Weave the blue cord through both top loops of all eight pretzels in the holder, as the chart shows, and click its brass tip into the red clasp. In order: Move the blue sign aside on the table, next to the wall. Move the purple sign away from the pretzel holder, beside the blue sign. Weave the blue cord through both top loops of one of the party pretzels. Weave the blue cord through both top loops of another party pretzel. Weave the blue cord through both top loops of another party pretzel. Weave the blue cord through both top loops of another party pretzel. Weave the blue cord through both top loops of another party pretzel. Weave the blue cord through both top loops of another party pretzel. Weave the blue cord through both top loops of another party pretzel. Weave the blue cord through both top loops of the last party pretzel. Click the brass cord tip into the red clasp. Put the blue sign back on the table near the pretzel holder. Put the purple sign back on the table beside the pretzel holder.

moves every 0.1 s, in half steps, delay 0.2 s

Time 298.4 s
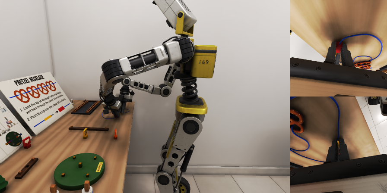C516 R464604506489596475592500461007e538567535 L458604494520586547408500539015e471520410

R492500482
R493498480
R493498480494500504500
R493498484
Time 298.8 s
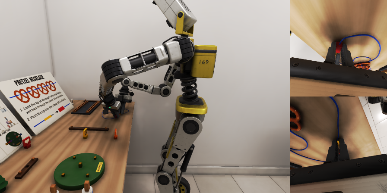C516 R463604504489596474592500460007e538567534 L458605493519587546408500539015e471520410

R493498484497500503500
hold
R494496487
hold
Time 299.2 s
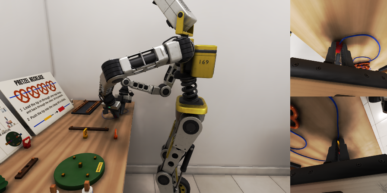C516 R462604503489596474592500460007e537567533 L458605492519587546408500539015e471520410

R495496490
R500496496
R502496505497500501500
R505498510500500500500
R504498512503500499500
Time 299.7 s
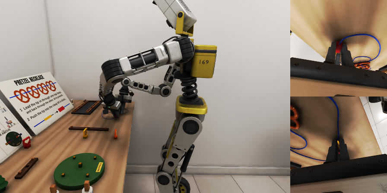C516 R463604504489596474592500460007e538567533 L458604493520586546408500539015e471520410

R503498508
hold
hold
hold
R499500502500500500518
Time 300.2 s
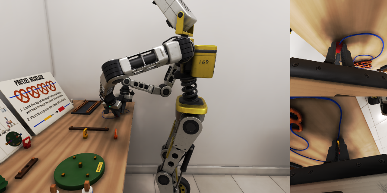C516 R464604505489596475592500461007e538567534 L459604495520585548408500540015e471521410

R498500499 L499502497
L498506499
R500498500 L500508500
R501488503
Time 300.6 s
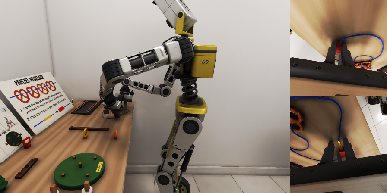C516 R463604505489596475592500461025e538567534 L459604494520586547408500540015e471521410

R503474508 L500502500500500500525
R505456510
R508446514499500502500 L501500498
R516450508500498506500 L497490492
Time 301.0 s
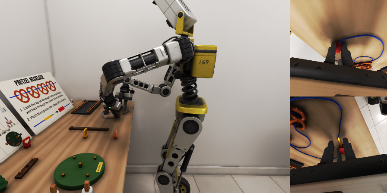C516 R464600507489596475592500461025e538567534 L459605494520586548408500540015e471521411

R531462503500494511500 L492476486
R560482500499492513500e562518518 L490460481
R587502502499492514500e596522525 L488452470500500500537
R598514502499492514500e617518524 L490450455
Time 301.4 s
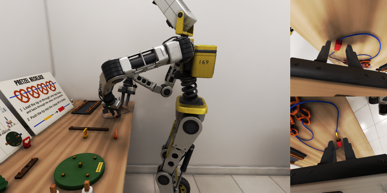C516 R469590508484595474593506463025e540568536 L458602492521586547408500540040e471520409

R597522499497492514500e623506525 L494452440
R594530500497492514500 L495454431
R590534501499492513500 L493456431
R575532501499492513500 L494456433
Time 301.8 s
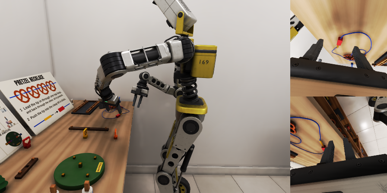C516 R490593509475592471594515468025e564571541 L456591481520586547408500540077e473513398

R558526501499492513500 L494456433e527470448
R532514502499496508500 L495456431e531470448
R511504500 L494456433e531474454
L494462440
